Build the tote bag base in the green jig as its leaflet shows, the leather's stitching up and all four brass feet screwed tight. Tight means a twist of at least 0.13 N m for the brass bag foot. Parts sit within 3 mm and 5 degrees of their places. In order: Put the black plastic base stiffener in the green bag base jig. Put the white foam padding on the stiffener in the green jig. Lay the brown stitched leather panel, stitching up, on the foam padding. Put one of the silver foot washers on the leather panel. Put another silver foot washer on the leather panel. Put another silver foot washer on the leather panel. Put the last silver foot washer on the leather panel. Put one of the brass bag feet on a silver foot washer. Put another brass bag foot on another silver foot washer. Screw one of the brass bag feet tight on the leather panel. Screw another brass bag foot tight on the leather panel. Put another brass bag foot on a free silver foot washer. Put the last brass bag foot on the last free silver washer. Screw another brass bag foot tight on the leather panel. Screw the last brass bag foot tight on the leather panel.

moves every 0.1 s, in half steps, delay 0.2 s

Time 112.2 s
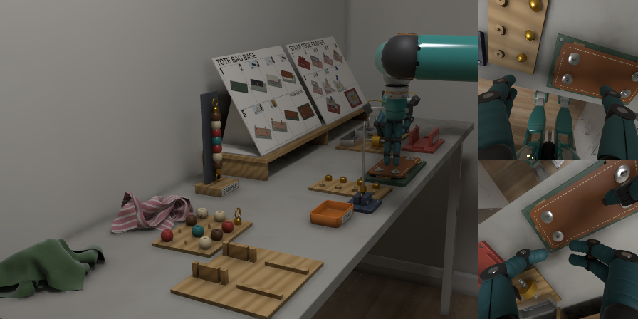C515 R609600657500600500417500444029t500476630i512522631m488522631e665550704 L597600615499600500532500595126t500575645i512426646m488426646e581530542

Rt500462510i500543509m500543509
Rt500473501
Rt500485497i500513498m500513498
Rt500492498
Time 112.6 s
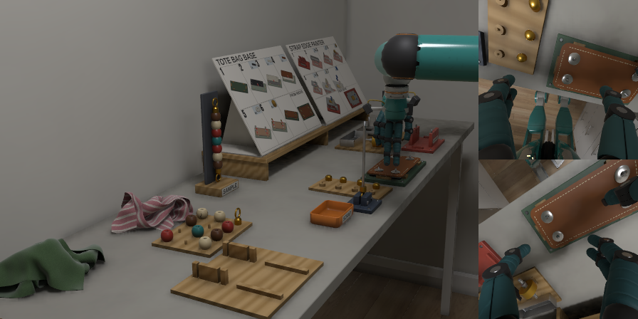C515 R609600657500600500417500444114t500436648i512567648m488567648e665550704 L597600615500600500532500595126t500575645i512426646m488426646e581530542

hold
L499498498t500495500i500505500m500505500
L486494497500494500500t500487500i500512500m500513500
R499500498500498500500t500505500i500495500m500495500 L468488494500488500500t500488500i500512500m500512500
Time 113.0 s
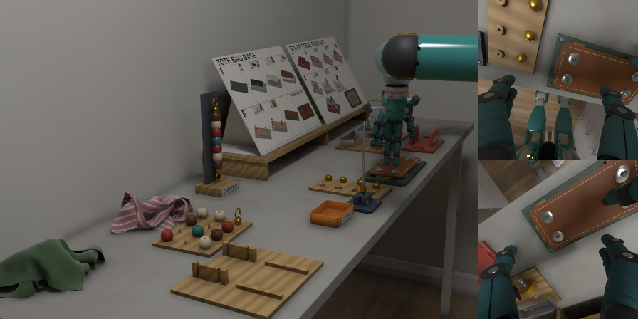C515 R609599657500600500417500444126t500425645i512574646m488574646e665550704 L597600615500600500532500595126t500575645i512426647m488426646e581530542

R494500487500492500500t500513500i500487500m500487500 L439480489500476500500t500490500i500511500m500511500
R488500472500484500500t500512500i500488500m500488500 L414472483500466500500t500493500i500511500m500512500
R476502447500468500500t500510500i500489500m500489500 L395466479500458500500t500495500i500511500m500512500
R464504423500452500500t500507500i500488500m500489500 L386462477500454500500t500495500i500511500m500512500
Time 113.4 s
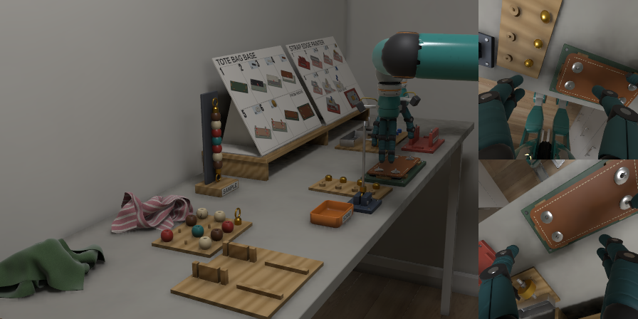C515 R608599655500600500419500441113t500434646i512564647m488564647e663550702 L588596614500600500519500598102t500560646i512441647m488441647e581528538

R456502407501440502500t500506500i500488500m500488500 L385460478500454500500t500494500i500511500m500512500
R454502397501434502500t500505500i500488500m500489500e419498430 L385460478500454500500t500492500i500512500m500512500
R452502393498432501500t500506500i500488500m500488500 L391464481500456500500t500491500i500512500m500512500
R450504394498432501500t500508500i500488500m500488500 L404468482498460501500t500491500i500512500m500512500
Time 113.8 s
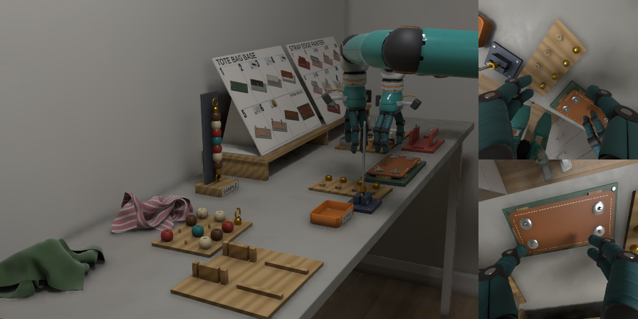C515 R600600638500600501447501415090t500443646i512550647m488551647e647552690 L563588609500600500485500599080t500553646i512455647m488457647e580525535

R453506395499422503500t500509500i500488500m500488500 L428476486499470503500t500491500i500512500m500512500
R455506398499418503500t500509500i500488500m500488500 L457486491499482503500t500491500i500512500m500512500
R459510408498438501500t500509500i500488500m500488500 L481494496t500489500i500506500m500505500
R465514421500460500500t500509500i500488500m500488500 Lt500488500i500506500m500504500
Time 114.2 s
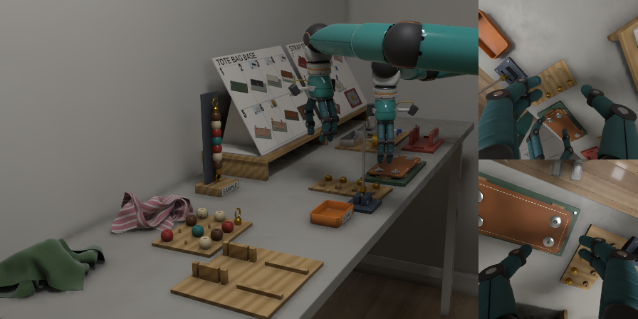C515 R589601615500600500500500400067t500452646i512536647m488537647e632551671 L545582605501600500460500592055t500542646i512470647m488471647e581524539

R476518447501474502500t500511500i500495500m500493500 Lt500488500
R485520469499480503500t500512500i500495500m500494500 Lt500498499i500503499m500503499
R493512488498488501500t500512500i500496500m500496500 Lt500496499i500505499m500505499
R498504497t500506500i500499500m500499500 Li500501500m500501500
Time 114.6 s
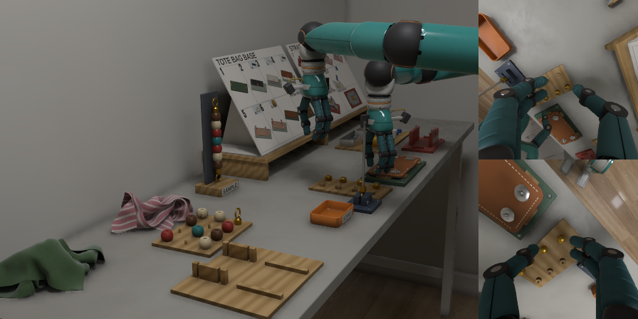C515 R582605600500600501529501404043t500464646i512525647m488525647e627551659 L543581605500600500459500591035t500529646i512477647m488476647e581524540

R500500500t500504499i500495499m500495499 Lt500494499i500502499m500502499
Rt500504500i500499500m500499500 Lt500494499i500502499m500502499
Rt500503499i500498499m500498499 Lt500501500i500499500m500499500
Rt500506498i500497499m500497499 Lt500500501i500497501m500497501
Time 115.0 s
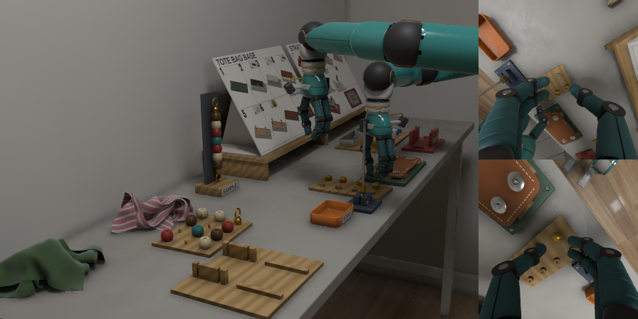C515 R582606599500600500533500406030t500473646i512521646m488520646e627551658 L543581605500600500459500591028t500525645i512479646m488479646e581524540

Rt500501500i500499500m500499500
Rt500503500i500498500m500498500
Rt500503500i500498500m500498500
Rt500500501i500502501m500502501
R500502500
R502512503
R504522507
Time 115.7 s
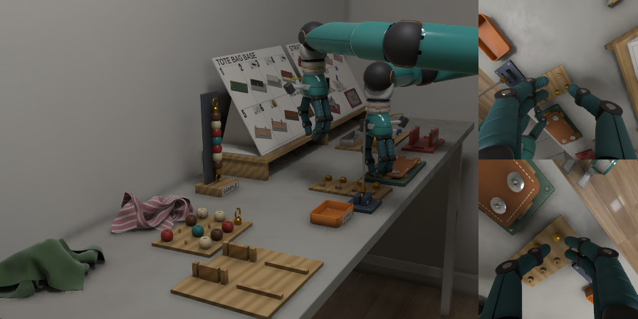C515 R582606600500600500533500405023t500479645i512519646m488519646e627552658 L543581605500600500459500591030t500524645i512477646m488477646e581524540

R503528508m500501500
R500528504
R501528502
R502522499
